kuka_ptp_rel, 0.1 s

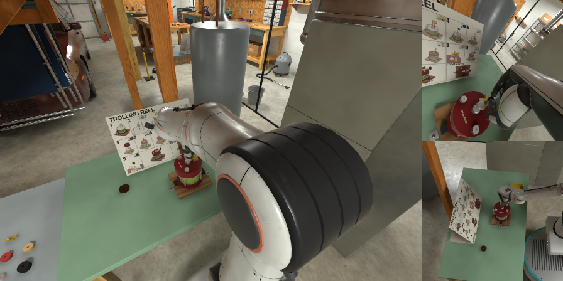R joints 6 -7 125 -61 53 69, 532 -158 180, 4 -5 -100, 51 -86 7, 0, tips 24 50 154, 26 81 157, 9 62 99, -14 58 88, -30 57 79. Torso joints 444. Base. Camera 11 108 722, 64 -43 -63, -56 -83 0

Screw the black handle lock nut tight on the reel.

PTP_REL {A1 -1.58, A2 3.54, A3 -3.82, A4 -1.94, A5 9.17, A6 4.92}
GRIP(0.0)
SET_thumb({thumb_x 0.5, thumb_y 1.9, thumb_z -0.5})
SET_middle({middle_x 0.0, middle_y 0.5, middle_z -0.9})
SET_ring({ring_x 0.1, ring_y 0.6, ring_z -1.4})
SET_little({little_x -0.2, little_y 0.6, little_z -1.2})
